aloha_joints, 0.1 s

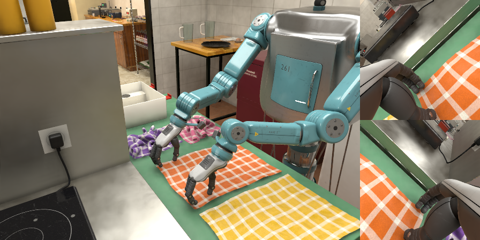R joints 45 3 -31 64 4 -65 29, 625 -116 27, 0 0 -100, 100 -1 0, 45, tips 15 17 124, 21 77 125, 4 77 125. L joints 45 1 -29 63 2 -64 28, 626 103 28, 0 0 -100, -100 0 0, 45, tips 15 -17 124, 21 -77 125, 4 -77 125. Torso joints 350. Base. Camera 1006 643 601, -45 -78 -44, -86 51 -3
[0.786, 0.015, -0.513, 1.092, 0.039, -1.125, 0.495, 0.47, 0.015, -0.017, 0.124, 0.021, -0.077, 0.125, 0.004, -0.077, 0.125, 0.783, 0.055, -0.535, 1.119, 0.071, -1.134, 0.510, 0.47, 0.015, 0.017, 0.124, 0.021, 0.077, 0.125, 0.004, 0.077, 0.125, 0.350, 0.000, 0.000, 0.000]

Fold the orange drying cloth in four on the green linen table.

[0.784, 0.015, -0.513, 1.086, 0.039, -1.117, 0.496, 0.47, 0.015, -0.017, 0.124, 0.021, -0.077, 0.125, 0.004, -0.077, 0.125, 0.782, 0.054, -0.536, 1.115, 0.070, -1.129, 0.510, 0.47, 0.015, 0.016, 0.124, 0.021, 0.077, 0.125, 0.004, 0.076, 0.125, 0.349, 0.000, 0.000, 0.000]
